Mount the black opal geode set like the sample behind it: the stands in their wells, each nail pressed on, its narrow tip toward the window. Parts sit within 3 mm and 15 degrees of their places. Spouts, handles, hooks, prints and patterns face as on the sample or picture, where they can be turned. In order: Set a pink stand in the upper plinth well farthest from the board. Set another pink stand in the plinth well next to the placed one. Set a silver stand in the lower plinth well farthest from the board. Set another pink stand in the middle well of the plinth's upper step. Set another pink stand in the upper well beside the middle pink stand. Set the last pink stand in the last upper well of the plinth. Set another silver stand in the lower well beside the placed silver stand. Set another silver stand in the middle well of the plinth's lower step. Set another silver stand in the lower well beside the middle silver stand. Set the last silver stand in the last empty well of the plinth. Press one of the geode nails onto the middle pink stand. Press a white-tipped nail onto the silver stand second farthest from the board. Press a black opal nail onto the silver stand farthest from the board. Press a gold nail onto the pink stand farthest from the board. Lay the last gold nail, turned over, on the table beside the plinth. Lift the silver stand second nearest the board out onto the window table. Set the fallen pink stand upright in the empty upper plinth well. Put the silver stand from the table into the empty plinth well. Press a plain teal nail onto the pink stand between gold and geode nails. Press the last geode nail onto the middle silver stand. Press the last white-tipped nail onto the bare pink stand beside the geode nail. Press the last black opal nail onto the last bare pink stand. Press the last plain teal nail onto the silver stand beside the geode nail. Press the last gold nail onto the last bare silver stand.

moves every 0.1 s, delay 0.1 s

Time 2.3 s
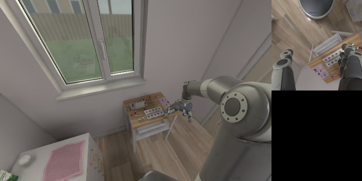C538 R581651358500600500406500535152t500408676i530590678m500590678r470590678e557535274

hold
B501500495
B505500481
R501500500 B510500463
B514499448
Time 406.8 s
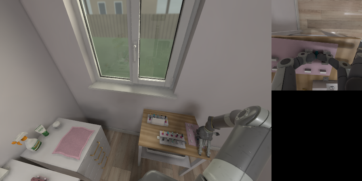C538 R645721344500600499479499402004t500483658i530622659m500511660r470623659e610575294

R500499499i500497503r500497503
R500495499i500495504r500502498
R500488500
R499478500t500503498m500494496r500502498
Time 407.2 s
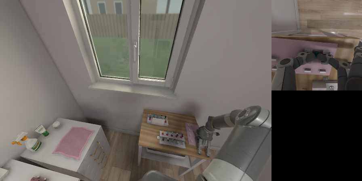C538 R645720343500600499478499402004t500484658i530618663m500511660r470615665e609573293

R496464499500498500500t500504498i500494505m500493496r500499500e490477486
R491454498500495500500i500492505r500498502e485471482
R477462496499488500500t500505498i500492505m500492496r500498501e482471484
R464477495499481500500i500494504m500491495r500499501
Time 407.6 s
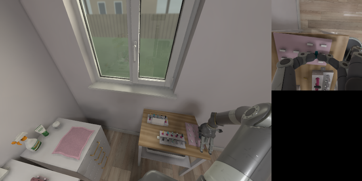C538 R640702343500600499488499401004t500484658i530608669m500511660r470610669e603561287

R455490494499476501500t500506497i500492504m500490494
R451497493500473501500t500507497i500493504m500489494r500496503
R449500492500472500500t500507496i500495502m500488493r500498501
R449500492500472500500t500508496i500496502m500487492r500500499
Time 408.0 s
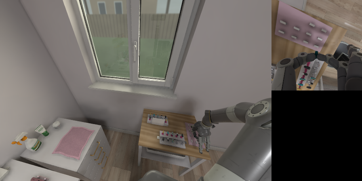C538 R622700340501600499522499402003t500484658i530602673m500511661r470608670e594553284

R449500491499473501500m500486492e486489496
R450501492499474501500i500497502m500485491r500504497e488491497
R456504493500476501500t500509495i500497501r500505497
R464508494500480501500
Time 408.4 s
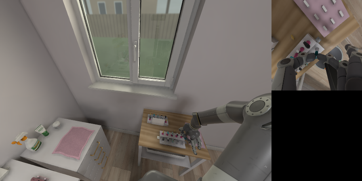C538 R600700336501600499559498419003t500484658i530598675m500511661r470604673e588548284

R479509496500488500500i500497501r500504497
R492508499
R499505500t500507496m500486491
R500502500500500501500t500504498i500498501m500491494r500496502
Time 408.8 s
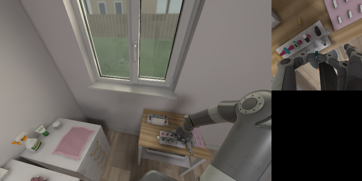C538 R592703335502600499571498429003t500484658i530595676m500511661r470607671e586549286

Rm500492495r500494503
Ri500499500r500494503
Rr500494503
Rr500495503
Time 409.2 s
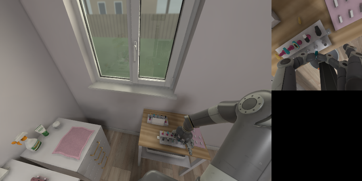C538 R592704335501600499571499429003t500484658i530593676m500511661r470600674e587549286

Ri500501500r500495502
hold
hold
R501509501500499500500t500505497m500490493r500499500
R502518502500498500500m500489493
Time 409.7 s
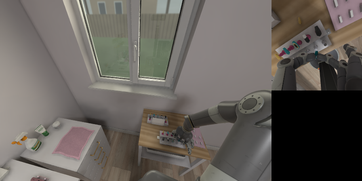C538 R592704335501600499571499429003t500484658i530595676m500511661r470596676e588550287

R501519502r500499501
R500514500
R500512499
R500513500
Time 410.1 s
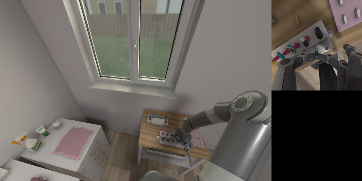C538 R592712336501600499572499431004t500484657i530595676m500511660r470595676e589554292

R501514500t500506498m500488494
R501516500i500501499m500489496r500501499
R501515500499500500500t500505501i500505498m500491499r500505497
R501513500t500503502i500511495m500493501r500510495
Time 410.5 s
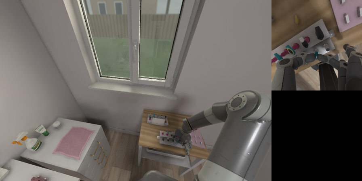C538 R593713336501600500572499431005t500484655i530595676m500512657r470595676e589555294

R501505499499498500500i500514493r500513493
R501498499500494501500i500512493r500513493e506499493
R501497500501479502500i500509494r500510494
R501497500501464503500t500504499i500507495m500494498r500507495
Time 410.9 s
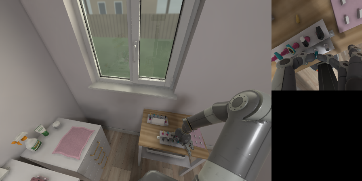C538 R592711335501600500577499437004t500483658i530609669m500510660r470609669e591554290

R501499500501461503500r500504497e525506485
R501501500501467503500
R501501500501481502500t500505498m500493496r500501500
R500501500500494501500t500505497i500499501r500499501
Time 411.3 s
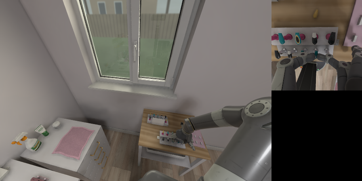C538 R593711336497600500599503484003t500484658i530614665m500510660r470615665e599557286

Ri500498501m500492495
R500501500i500496503r500500499
Rt500506497i500496502m500491495r500499500
Ri500497502m500490494r500498501
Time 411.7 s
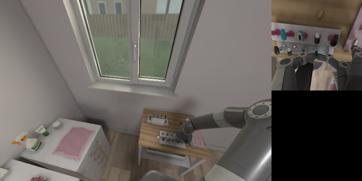C538 R593712336496600500599504486003t500484658i530612667m500510660r470613666e600557286

Rt500507496r500495503
R500498500i500497502m500489493r500494504
R500496500t500508496i500494503m500488493r500492505
R500496500t500505497i500492505m500491495r500492505
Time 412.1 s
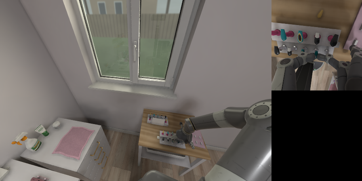C538 R593711336496600500599504486003t500484658i530607670m500510660r470608669e599557285

Rt500503498i500492505m500495497r500492505
Ri500496502r500496502
Ri500501499r500501499
Ri500505497m500496498r500504497
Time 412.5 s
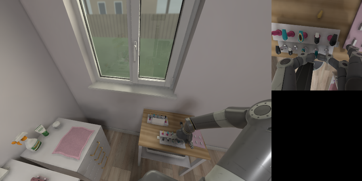C538 R593710336496600500599504486003t500484658i530601673m500510660r470601673e599556285

Rt500502499i500506497r500506497
Rm500497498r500504498
R500502499t500501500i500498501m500499500r500499501
R500504499t500499500i500496502m500501500r500495502
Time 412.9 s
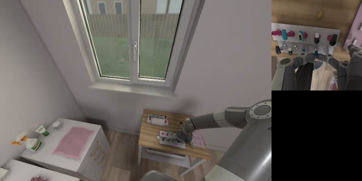C538 R593710336496600500599504486003t500484658i530606670m500510660r470607670e599557285

Rt500498500i500496502m500502500
R500500500t500496500m500504500
Rt500495500m500505500
Rt500493500i500510494m500509500r500510495
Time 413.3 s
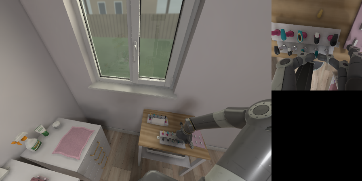C538 R593711335496600500599504486010t500481658i530602672m500514661r470601672e599557285

Rt500496500i500515490r500513492
Ri500516489r500518488
Ri500513491r500513490
Rt500498500i500509493m500503500r500509493
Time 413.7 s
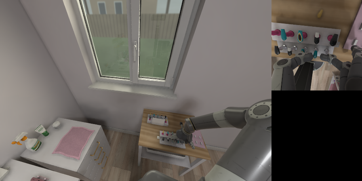C538 R593711335496600500599504486021t500477658i530619662m500521661r470618662e599557285

R500498500t500495500m500506500r500506495
R500495501t500495500
R500490501
R501485504500501499500i500501499
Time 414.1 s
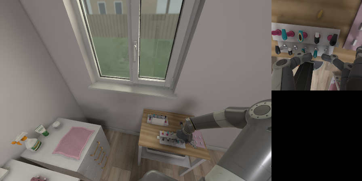C538 R593709336496600500599504486030t500473658i530624658m500526661r470624657e599556284

R502482516500503498500
R502483530499505497500
R503490543499507495500e491507521
R503498550499508494500
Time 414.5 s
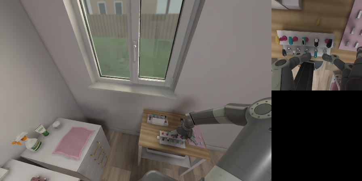C538 R594702348501600500598499479032t500472658i530624657m500527661r470624657e595555288

R504508548499508495500
R504516541499507496500
R504526526499504497500
R504532513500502497500
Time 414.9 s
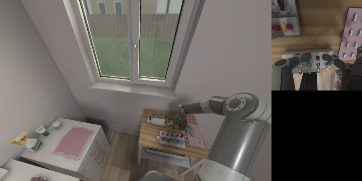C538 R596707364506600497595493469032t500472658i530624657m500527661r470624657e592565302

R503525504
R501513501
R500504500501500500500
hold
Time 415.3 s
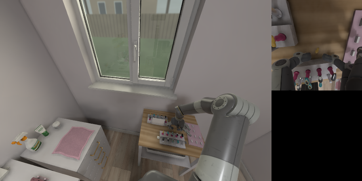C538 R596716366508600497594491468032t500472658i530624657m500527661r470624657e592570307

hold
hold
hold
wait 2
R503508498t500506500m500494499e505506501
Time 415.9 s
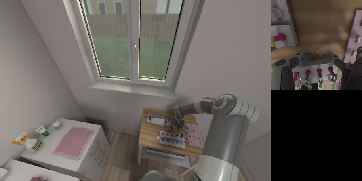C538 R597716366508600497594491468032t500472658i530624657m500527661r470624657e592570307

R505515497e507510504
R503516498e505510505
R500513499t500503500m500495500
R499510500t500502500m500495500
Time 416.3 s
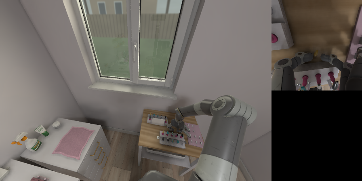C538 R598723365508600497594492468019t500478657i530624657m500520660r470624657e594574309

R500506500t500502500m500495500
R501505499t500502501m500495500
Rt500502501m500495500
R502504499m500495500
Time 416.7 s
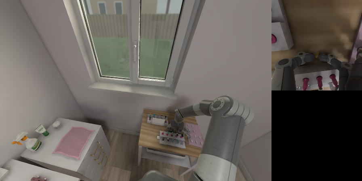C538 R597723366508600498595492468011t500480656i530624657m500515660r470624657e595575309

Rt500502502m500495500
Rt500503502m500495500
Rm500495500
Rt500498502m500499500
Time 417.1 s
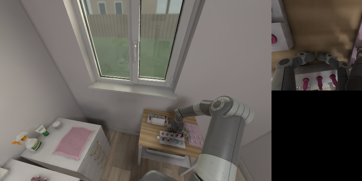C538 R597723366508600498595492468005t500482657i530624657m500510661r470624657e595575309

Rt500501500i500498502m500495497r500498502
R502503499t500505498i500493506m500490494r500494505
R502502499t500505498r500493506
R502499499t500506498i500492506m500489494r500492506
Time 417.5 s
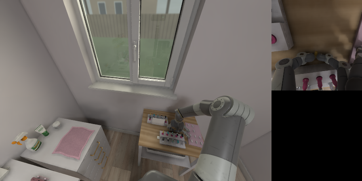C538 R597723366508600498595492468004t500482657i530619662m500509660r470619662e595575309

R501496499t500507497i500492506m500488493r500492506
R500490499t500508497i500492506m500488493r500492506
R500482499t500509496i500492505m500487493r500492505
R501468499500499500500t500510495i500492505m500486492r500492505
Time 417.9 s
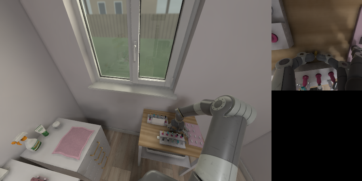C538 R598717365508600497594491468004t500482658i530609669m500509660r470609668e594571307

R501458496500497500500t500511494i500492505r500492505
R502459487500492501500i500492505r500492505
R504469477500486502500i500492505r500492505e506476467
R506483467500480502500i500494503r500493504e511481466
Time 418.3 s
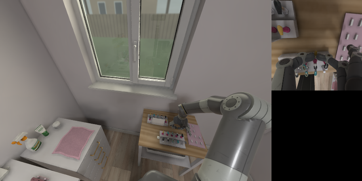C538 R599702360507600499598493480004t500482658i530601674m500509660r470601673e593559295

R507493460499476503500
R507498457499474503500
R508501459500474503500i500497501m500486492
R506504463499477503500
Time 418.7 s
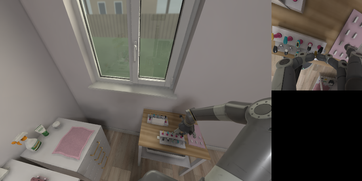C538 R602701340503600501597496523004t500482658i530596676m500509660r470597676e598553281

R505506471499482502500
R503507483499490501500
R502506493499496501500
hold
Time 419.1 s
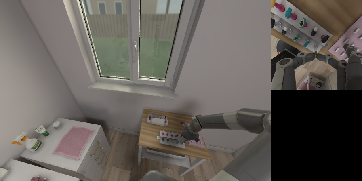C538 R603703333501600501593499536004t500482658i530595676m500509660r470597676e601553276

R500501500
hold
hold
hold
